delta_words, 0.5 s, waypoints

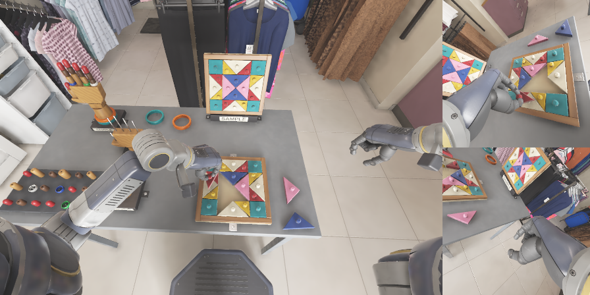R 400 466 295, 0 100 0, -54 0 84, 15, tips 15 26 124, 15 68 125, 7 44 75, -10 40 66, -21 39 60. L -36 533 269, 0 100 1, -86 0 -51, 2, tips 15 -35 124, 16 -58 126, 7 -45 63, -10 -42 56, -22 -41 51. Base. Head 2 55. Camera 617, 0 82 57, 100 0 0

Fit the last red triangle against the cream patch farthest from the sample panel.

R right 0 tipaway 0 open 1t500500500i500500500m500500500l500500500 L right 41 down 27 near 63 cw 21 close 2t501487496i502512496m500501500r500499499l500500500 B500500500
